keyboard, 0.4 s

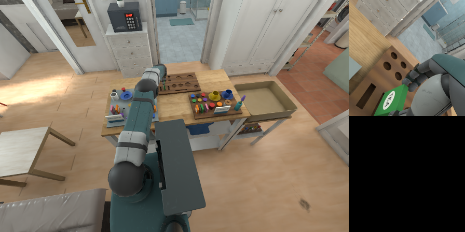R -89 742 861, 11 99 3, -6 -2 100, 48, tips 15 15 124, 21 78 126, 4 77 125. Base. Head -100 56. Camera 1641, 0 82 57, 100 0 0

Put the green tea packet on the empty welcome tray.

> f9 w3 i2 x4
